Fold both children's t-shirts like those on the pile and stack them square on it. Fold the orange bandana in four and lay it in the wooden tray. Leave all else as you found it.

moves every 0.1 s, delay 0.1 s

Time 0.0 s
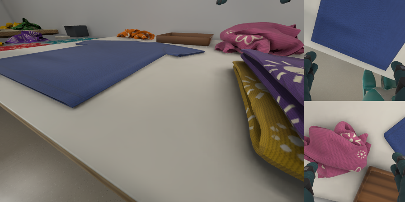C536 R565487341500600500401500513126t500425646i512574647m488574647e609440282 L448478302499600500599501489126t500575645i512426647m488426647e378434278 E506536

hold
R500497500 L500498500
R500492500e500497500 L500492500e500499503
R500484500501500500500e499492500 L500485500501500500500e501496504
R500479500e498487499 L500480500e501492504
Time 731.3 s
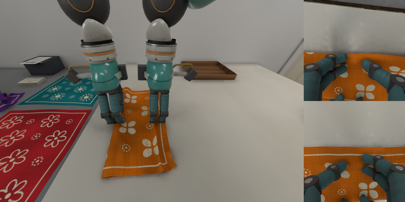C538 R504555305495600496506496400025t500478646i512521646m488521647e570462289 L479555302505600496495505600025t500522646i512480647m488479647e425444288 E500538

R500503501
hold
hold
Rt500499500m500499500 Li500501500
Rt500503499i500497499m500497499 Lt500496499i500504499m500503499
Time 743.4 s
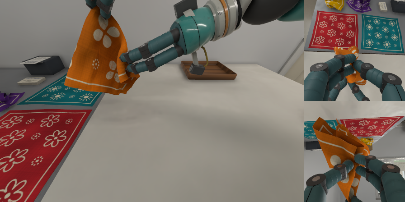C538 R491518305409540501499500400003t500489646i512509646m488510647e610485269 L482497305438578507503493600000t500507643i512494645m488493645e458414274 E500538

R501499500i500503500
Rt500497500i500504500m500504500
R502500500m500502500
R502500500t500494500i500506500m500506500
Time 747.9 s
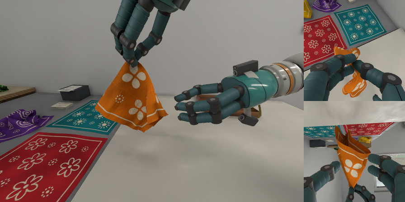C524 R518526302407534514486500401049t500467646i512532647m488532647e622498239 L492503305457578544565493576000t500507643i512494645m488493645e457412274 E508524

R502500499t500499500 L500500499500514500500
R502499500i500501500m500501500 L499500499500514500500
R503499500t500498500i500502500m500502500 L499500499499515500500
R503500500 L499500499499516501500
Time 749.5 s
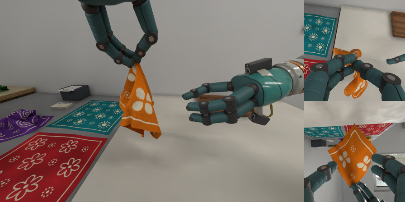C524 R523525301407534514486500401060t500461646i512538646m488538647e624497236 L492503305514579560599494485000t500506643i512494645m488494645e425410273 E508524

R502500500t500498500i500502500m500502500 L499501501500519500500
R502499500 L498500501500518500500
R502499500t500498500i500502500m500502500 L498500500500518500500e477505493
R502499499 L499500500500518500500t500490496
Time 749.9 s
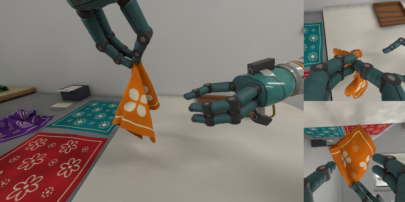C524 R524525301407534514486500401064t500459646i512540646m488540647e625497235 L492503305532579553589494455000t500506643i512494645m488494645e411414271 E508524

Rt500498500i500502500m500502500 L499500501500518500500e477508495
R501498500500500499500 L499499501501518499500i500509497e475512496
L499500501501517498500t500490495i500509496e477516498
R501501500499500498500 L498502501501516499500m500509496e480516499
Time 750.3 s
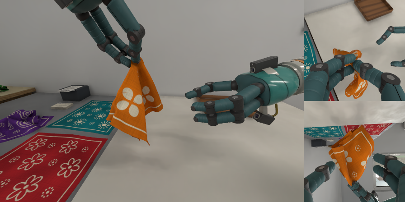C524 R525525301407535514486500401067t500457646i512541646m488541647e625496235 L492503305545578544575494434000t500506644i512494646m488493646e403417269 E508524

R501498501500500498500t500499500i500501500m500501500 L499499501502516499500i500510496e483512497
R501498500500500498500 L499500501502516499500e486512498
R501500499500500498500t500499500i500502500m500502500 L499501501502515499500e489511499
R501499500500500498500t500499500 L499500502502515498500
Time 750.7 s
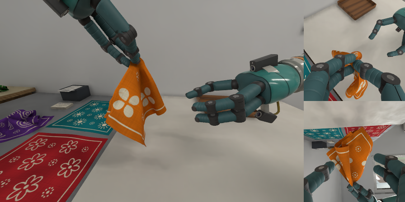C524 R525525301408538513485500401069t500456646i512542646m488542646e626494236 L492503305556576532555494417000t500506644i512495646m488493646e395424268 E508524

R501499500500500498500m500501500 L499500502502514498500
R501499500500500498500 L499500502502513499500
R500499500499500498500t500499500m500501500 L500500501502513499500
R500499500499500498500 L500500501502513499500
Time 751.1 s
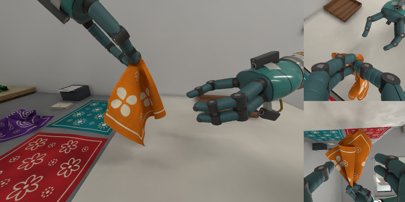C524 R526524301409540513485500401070t500456646i512543646m488543646e626492236 L492503305563574522538495408000t500506644i512495646m488493646e392427268 E508524

Rt500499500i500501500 L499501500501513499500
R500499500500500499500t500499500m500501500 L499501500501512499500
R500500500500500498500 L500501501502511499500
R501499500 L500500501502511499500
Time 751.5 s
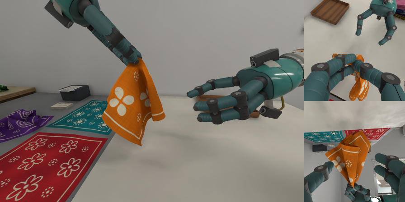C524 R526524301410542513485500401072t500455646i512544646m488544646e626491237 L492503305568573511520496402000t500506644i512495646m488494646e388435270 E508524

R501499499500500499500t500499500i500501500m500501500 L500500501501510500500
R500499500500500498500 L500501501501510500500
R500500500 L500501500501510499500
R500500500500500499500 L500501500501509499500
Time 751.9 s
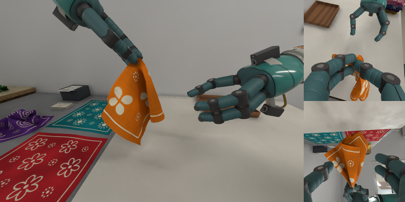C524 R526524301412545513485500401073t500454646i512544646m488545646e626489237 L492503306570572500502498400000t500506644i512495646m488494646e387442273 E508524

R500500500499500499500t500499500i500501500m500501500 L500500501501509499500
R500499500 L500500501501509500500
R500499500500500499500 L500501501501508500500
L500500500501505499500
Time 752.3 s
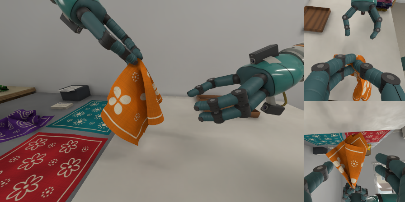C524 R526524301412546513485500401074t500454646i512545646m488545646e626488238 L492503306570571492488500401000t500506644i512495646m488494646e387445275 E508524

L500500500
hold
hold
hold
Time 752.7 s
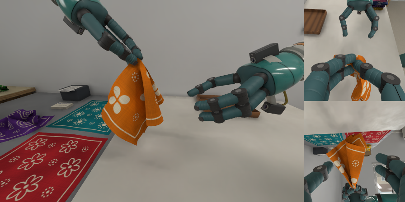C524 R526523301413547513485500401075t500454646i512545646m488545646e626487238 L492503306570570490485500401000t500506644i512495646m488494646e387445275 E508524

hold
hold
hold
hold
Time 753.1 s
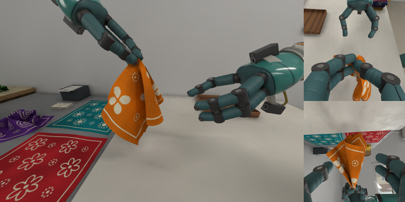C524 R526523301413547513485500401075t500454646i512545646m488545646e626487238 L492503306570571490486500401000t500506644i512495646m488494646e387445275 E508524

hold
R499500500500499503500t500501500i500499500m500499500 L500492500
R498500499501499506500t500503500i500497500m500497500 L500485500e501491497
R497501499501499507500 L500482500
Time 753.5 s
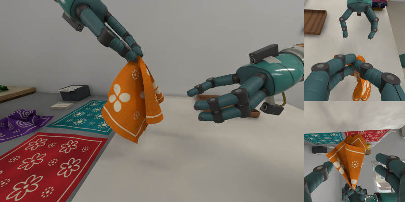C524 R525523301411544512486500401074t500454646i512545646m488545646e626489238 L492500306570570490486500401000t500506644i512495646m488494646e387445275 E508524

R497500500501499507500t500504500i500497500m500497500 L500481500
R497500500501499508500i500497500m500497500 L500480500
R496500500500499509500t500503500i500497500m500497500 L500478500
R495500500500498510500t500508499i500493500m500493500 L501478500
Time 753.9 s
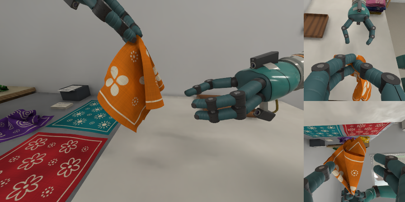C524 R524523300406531511488499401066t500458646i512541646m488541646e624498235 L492491305570571490486500401000t500506644i512495646m488494646e387440272 E508524

R494499500501498511500t500505500i500495500m500495500 L501477500
R493499500501498512500t500504500i500495500m500495500 L500476500
R492498499501498513500t500503500 L500476500e503490497
R492498499502498513500t500503500i500497500m500497500 L500477500e503490497
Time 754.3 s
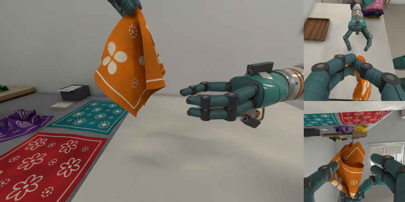C524 R521522300402516509491499400056t500463645i512536646m488536647e621506234 L492482306570571490486500401000t500506644i512495646m488494646e387438272 E508524

R491498500502498513500 L500479500e502492497
R490499500501498514500t500507499i500494499m500494499 L500481501
R489497500500498514500t500505500i500495500m500495500 L501482501
R489498499500498513500t500505500i500495500m500495500 L500484500
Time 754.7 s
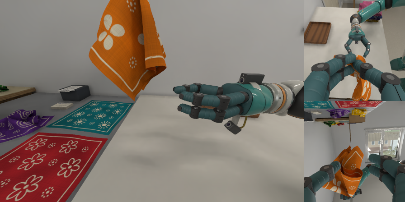C524 R516521300400493505495500400044t500469645i512531646m488531646e612521233 L492472306570571490486500401000t500506644i512495646m488494646e388434270 E508524

R489496500500498513500t500504501i500496501m500496501 L500484499
R488496500500498512500t500504500i500496500m500496500 L500486500
R487495500500498512500t500504500i500495500m500495500 L500488500
R488494500500498511500t500501500i500499500m500499500 L500489500
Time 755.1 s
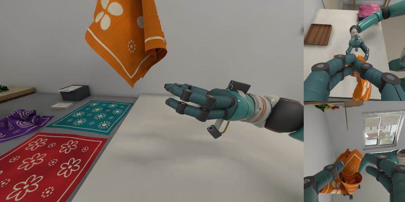C524 R512519300403477502498499400037t500473645i512527647m488527647e605527233 L492466306570571490486500401000t500506644i512495646m488494646e389433270 E508524

R488495499500498510500t500505499i500496499m500496499 L501491500
R489495500500499509500t500501500i500499500m500499500 L501492500
R490496500500499509500t500505499i500496499m500496499 L500494500
R490496500500499508500t500502501i500498501m500498501 L500495500
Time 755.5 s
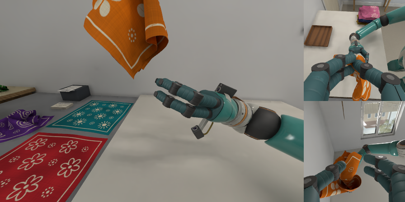C524 R507516300408462500500500400031t500476645i512524646m488524646e597533234 L492462305570571490485500401000t500506644i512495646m488494646e390432270 E508524

R490495499500498507500t500501500i500499500m500499500 L500496500
R491495500500499507500t500505498i500496499m500496499 L500497500
R492496500500499506500t500501500i500499500m500499500 L500498500
R495498500500499504500t500505499i500496499m500496499
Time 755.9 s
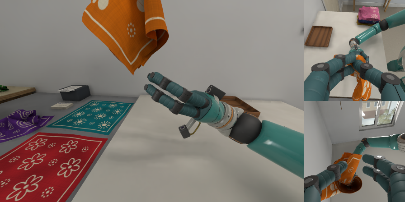C524 R503514300412452498502500400024t500480644i512521646m488521646e590537235 L492461305570571490485500401000t500506644i512495646m488494646e390431270 E508524

Rt500499501i500499501m500499501 L500499500
Rt500502500i500498500m500498500
Rt500507498i500494499m500494499
Rt500499501i500500501m500500501
R498500500i500500501m500500501
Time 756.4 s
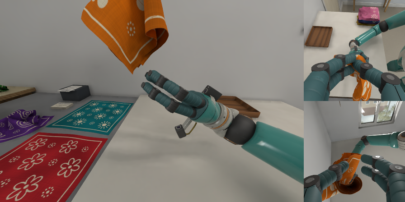C524 R502514300414450497503500400015t500485644i512517646m488517646e587538236 L492460305570571490485500401000t500506644i512495646m488494646e390431270 E508524

R495499499t500496502i500501501m500501501
R493497499
R491496499t500501500i500499500m500499500
R490495499t500501500
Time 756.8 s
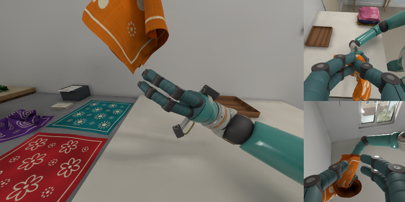C524 R500513300414450497503500400020t500481646i512518647m488518647e587538236 L492460305570571490485500401000t500506644i512495646m488494646e390431270 E508524

R489494499
R490493499
R491493499i500499500m500499500
R492494500
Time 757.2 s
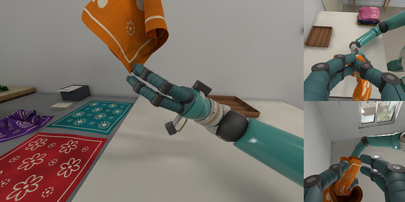C524 R495510299414450497503500400019t500482646i512517647m488518647e585538237 L492460305570571490485500401000t500506644i512495646m488494646e390431270 E508524

R494495500
R496497500
hold
hold
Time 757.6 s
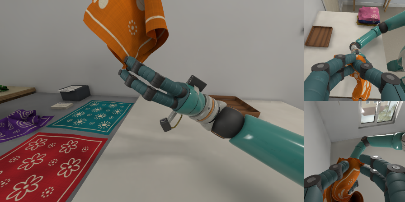C524 R492508299414450497503500400018t500482646i512517647m488517647e584538238 L492460305570571490485500401000t500506644i512495646m488494646e390431270 E508524

R500500500
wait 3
R500501500500499500500 L500500501500503500500
R501503500500497500500 L500500501500505500500
R500505501500495500500 L500500501499507500500
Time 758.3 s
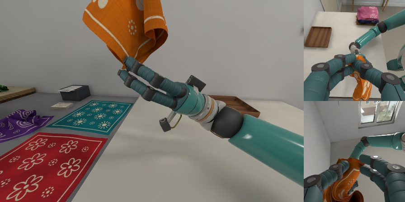C524 R493509299414450496505500400018t500482646i512517647m488517647e583538239 L492460306569571487482500402000t500506644i512495646m488494646e391432271 E508524

R500505501500495500500 L500500500499508500500
R500506501500494500500 L501501500500509500500e508500507
R500507500500493500500t500499500i500501500m500501500 L501500501500510500500
R500507500500493500500 L500500501500511500500
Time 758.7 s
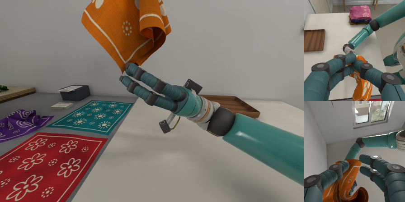C524 R493511299414450489513500401018t500482646i512517647m488517647e582536242 L492460306567571479470500405000t500506644i512495646m488494646e393432273 E508524

R500506501500493500500 L500501501500511500500
R500506501500494499500 L501500501500510500500
R500505500500495499500i500501500 L501500500500508500500
R500505500500496500500 L501500500500507500500
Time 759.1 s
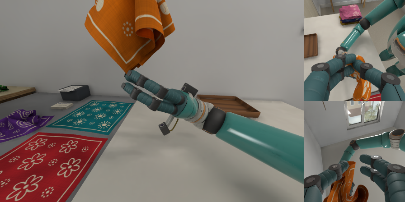C524 R493514299415450481523500403019t500481646i512517647m488518647e579534246 L492460306563571468455500411000t500506644i512495646m488494646e397434277 E508524

R500504501500496500500 L500500500500506500500
hold
hold
hold
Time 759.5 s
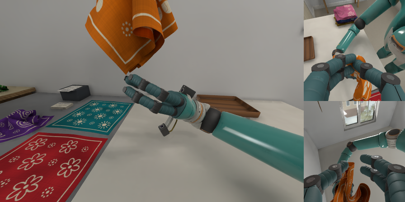C524 R493515299416450477527500404020t500481646i512518647m488518647e577533248 L492460306561571464449500414000t500506644i512495646m488494646e400434279 E508524

L500500500
hold
hold
hold
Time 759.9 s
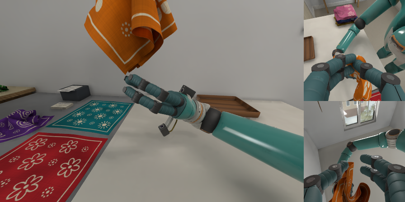C524 R493515299416450477527500404020t500481646i512518647m488518647e577533248 L492460306561571464450500414000t500506644i512495646m488494646e400434279 E508524

hold
hold
hold
R498499501
R496498502
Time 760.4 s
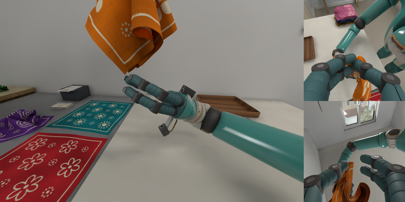C524 R493515299416450477527500404020t500481646i512518647m488518647e577533248 L492460306561571464450500414000t500506644i512495646m488494646e400434279 E508524

R496496502
R496495502
R497494502
R499494501
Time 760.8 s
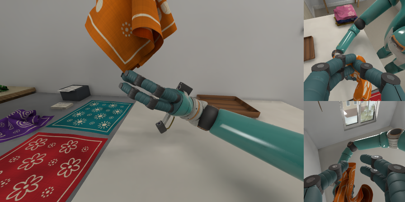C524 R491513300416450477527500404020t500481646i512518647m488518647e576532250 L492460306561571464450500414000t500506644i512495646m488494646e400434279 E508524

R500494501
R501494500
R501494500
R500495500
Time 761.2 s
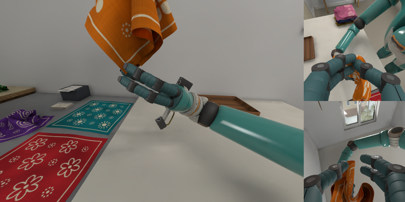C524 R491510301416450477527500404020t500481646i512518647m488518647e577532250 L492460306561571464450500414000t500506644i512495646m488494646e400434279 E508524

R500497500
R500499500
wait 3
R499499500t500501500i500498500m500499500
R498498499i500499500
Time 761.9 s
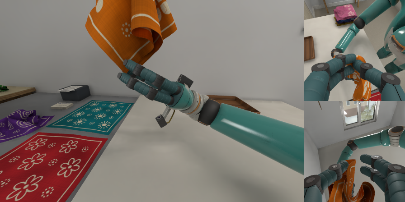C524 R491510301416450477527500404020t500481646i512518647m488518647e577532250 L492460306561571464450500414000t500506644i512495646m488494646e400434279 E508524

R498498499t500505499i500496499m500496499
Rt500501500i500499500m500499500
Rt500506498i500495499m500495499
Rt500502500i500498500m500498500
R499500500t500504499i500497499m500497499
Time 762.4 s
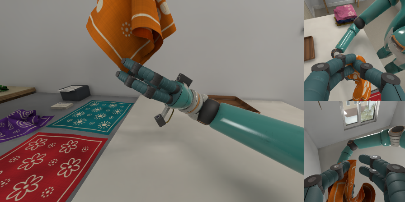C524 R490509300416450477527500404014t500484645i512515646m488515646e577532250 L492460306561571464450500414000t500506644i512495646m488494646e400434279 E508524

Rt500498500i500501500m500501500
Rt500499501i500500501m500500501
Rt500500501i500498501m500499501
Rt500503499i500498499m500498499
Rt500502500i500498500m500498500
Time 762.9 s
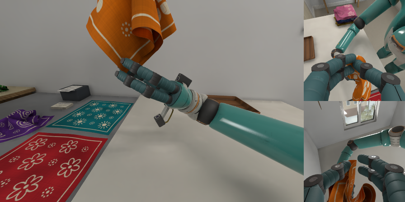C524 R490509300416450477527500404010t500486645i512513647m488513647e577532250 L492460306561571464450500414000t500506644i512495646m488494646e400434279 E508524

Rt500505498i500496498m500496498
Rt500501501i500498501m500498501
Rt500501500i500499500m500498500
Rt500506497i500495498m500495498
Rt500513494i500490496m500490496
Rt500513494i500490496m500490496
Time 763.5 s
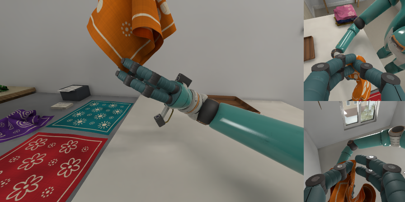C524 R490509300416450477527500404000t500494642i512506644m488507645e577532250 L492460306561571464450500414000t500506644i512495646m488494646e400434279 E508524

R500500501
Rt500509496i500495498m500491496
Ri500495498
Rt500509496m500490496
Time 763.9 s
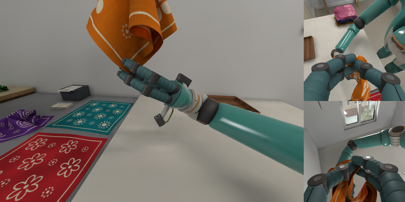C524 R490509301416450477527500404000t500495643i512503644m488508645e577531250 L492460306561571464450500414000t500506644i512495646m488494646e400434279 E508524

hold
Ri500495498
Rt500510495
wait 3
R505499499501501498500 L499501500501499500500
R510498499502501495500 L497502500501497499500
R512497499501502494500 L496502500501497499500
R511497498501502493500 L497502500502497499500
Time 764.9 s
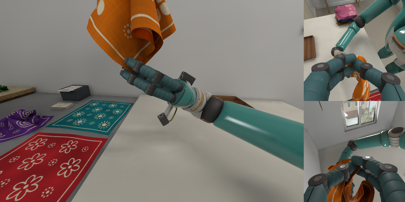C524 R493508300414455477526500403000t500495643i512503644m488508645e582530249 L491461306563570467452501412000t500506644i512495646m488494646e398435278 E508524

R511497498502502493500m500489496 L497503500502496499500
R511495499502502493500e523489499 L497503500501496498500
R512495499501502493500 L496504500501496498500e491498492
R513494498501502492500 L496504500502496499500e491497491
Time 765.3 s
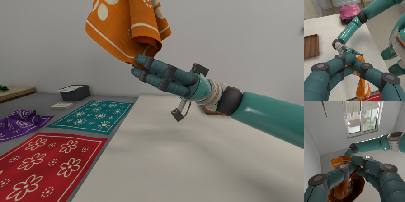C524 R498507300409465480522499402000t500495643i512503644m488507646e592526249 L490462306566570472457504410000t500506644i512495646m488494646e394435275 E508524

R513492498502503492500 L497503500502495499500e490501492
R513492498502503492500 L497504500502495498500
R513492499502503491500 L496505500502495498500
R514491499502503490500 L496505500502495498500
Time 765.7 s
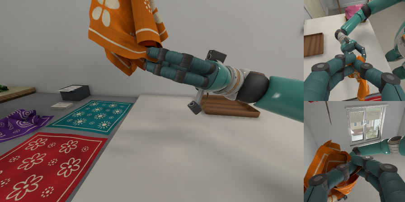C524 R503504299405475482518499402000t500495643i512503644m488507646e600521247 L489464306569569478463507407000t500506644i512495646m488494646e390435273 E508524

R514490498502503490500 L496506500502495498500
R514488498503503489500 L497507499502494498500
R514487498503504488500 L497507500501494498500
R514486498504505487500 L497508500499496498500
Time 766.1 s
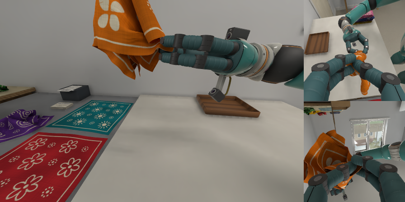C524 R509500298401492487513500401000t500495643i512503644m488507646e610511246 L487466306573567486471511405000t500506644i512495646m488494646e386436269 E508524

R514483499505506485500 L497510500498497498500
R515480500506507484500 L498510500497497498500
R515478499506507484500 L497511500496497497500
R514476499506507483500 L497512500496497497500
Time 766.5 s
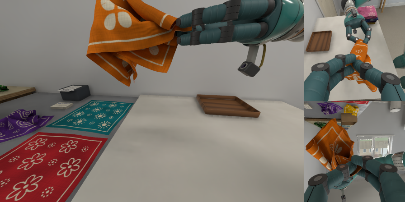C524 R515493298401515496504505400000t500495643i512503644m488507646e621494244 L486470306575565489477509403000t500506644i512495646m488494646e383438267 E508524

R513474500506507483500 L498512500496497498500
R512474501506507483500 L498512501497497498500
R510475501506506483500 L498512501497497497500t500490495
R507475501506506484500 L499510500496498497500
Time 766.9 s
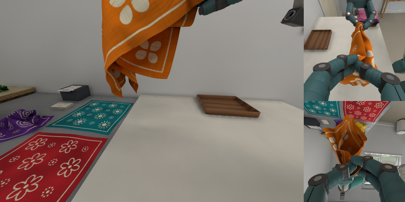C524 R521482298409539509496514401000t500495643i512503644m488507646e626472240 L485476306578561488482504402000t500505644i512500644m488493646e381441266 E508524

R503477502505506484500 L499509500497498498500
R501478502505505484500 L500508500498498498500
R500479503505503485500 L500507500498499498500e499500499
R500481504504502486500 L501506500499500498500
